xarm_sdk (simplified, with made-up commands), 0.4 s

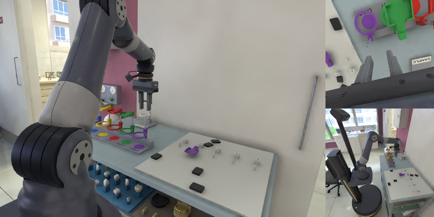R 551 167 176, 2 0 -100, -1 100 0, 31. Base. Camera -121 -366 383, 81 53 -24, 55 -83 4
arm.set_servo_cartesian([551.3, 167.3, 175.9, 180.0, 1.1, -179.5])
arm.set_gripper_position(242)
base.move(0.0, 0.0, 0.0)

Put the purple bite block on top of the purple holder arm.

arm.set_servo_cartesian([583.1, 72.6, 154.2, 180.2, 1.6, -179.5])
